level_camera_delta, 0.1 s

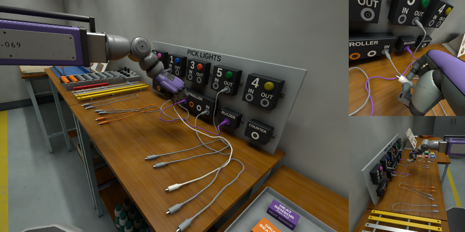R 20 264 629, 9 97 23, 97 -3 -25, 0, tips 18 38 104, 19 57 103, 7 33 70, -8 28 64, -17 31 56. Base. Camera 390, 3 46 89, 100 -6 0

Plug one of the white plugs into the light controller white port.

R498516509507531488500t504525476i505479482m500500500r500500499l500500501 B500500500
